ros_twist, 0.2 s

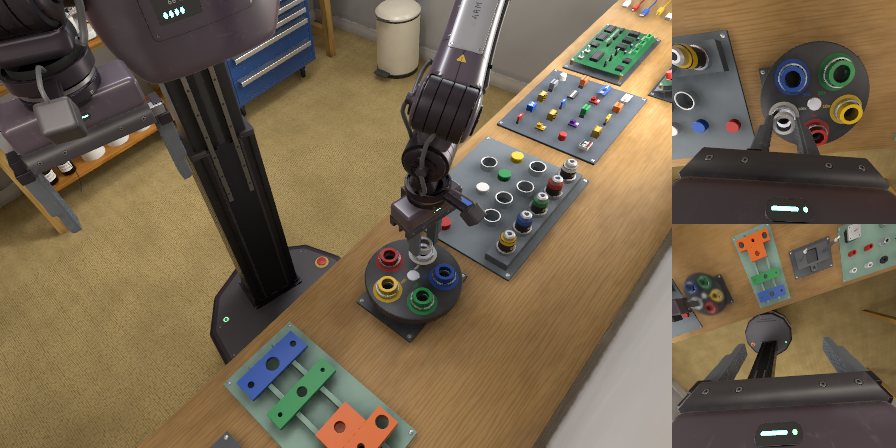R 394 -206 1258, 0 0 -100, 0 -100 0, 110. L 447 164 929, 0 0 -100, 3 -100 0, 30. Base. Camera 813 -184 1581, -58 29 -76, 55 83 -10

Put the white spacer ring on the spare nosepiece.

right_twist: {linear: {x: 0.000, y: 0.000, z: 0.000}, angular: {x: 0.00, y: 0.00, z: 0.00}}
right_gripper: {position: 0.110}
left_twist: {linear: {x: -0.003, y: 0.000, z: -0.014}, angular: {x: 0.00, y: 0.00, z: 0.00}}
left_gripper: {position: 0.000}
cmd_vel: {linear: {x: 0.000, y: 0.000}, angular: {z: 0.00}}
